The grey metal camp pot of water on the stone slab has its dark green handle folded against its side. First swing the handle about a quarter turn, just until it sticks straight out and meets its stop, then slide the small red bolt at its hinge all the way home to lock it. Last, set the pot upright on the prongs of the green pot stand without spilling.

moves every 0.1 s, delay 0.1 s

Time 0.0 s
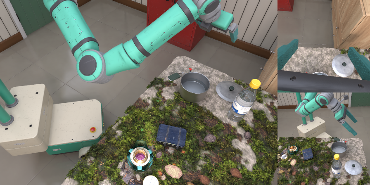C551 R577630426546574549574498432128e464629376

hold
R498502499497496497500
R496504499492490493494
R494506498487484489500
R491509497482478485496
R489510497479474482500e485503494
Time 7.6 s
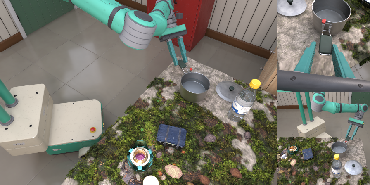C551 R551682437525566429406500467040e500607400

R506500501500509500500e511491513
R503500501500505501500e506496508
R500500501
R500500501
R500500501
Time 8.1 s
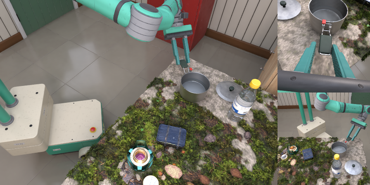C551 R553682437518566427403500476040e503605404

R500495499e501492498
R499483494e503471496
R500475486e502452493
R501477473500499500500e498443490
R501485464e493443489
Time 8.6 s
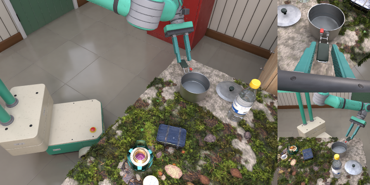C551 R553674430519566427403500474040e503587401

R501492464e490459487
R501499472e490482488
R500506486
R500511497
R500512500
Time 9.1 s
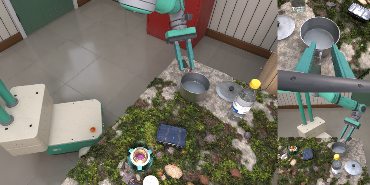C551 R553675418519566427403500474040e500578397

R500510500
R500505500
R500499501
R501492503500500500500
R503486507
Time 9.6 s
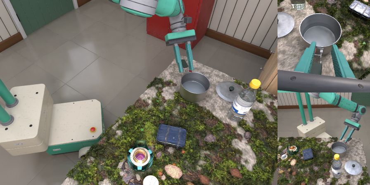C551 R553675419519566427403500474040e500579398

R506490513
R507496515
R504499509
hold
hold
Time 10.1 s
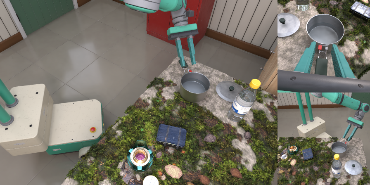C551 R555673424519566427403500474040e503578401

hold
R500510498
R501520495
R501525494
R501526494e502514502
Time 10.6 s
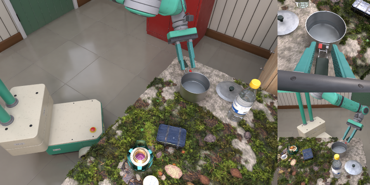C551 R556680423519566427403500474040e503583401

R501524494
R501520494
R502514494
R501510496
R501505498
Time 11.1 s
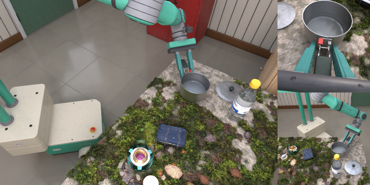C551 R556690419519566427403500474040e503589401

hold
R500500500
R500500500500500500460
hold
R500499500
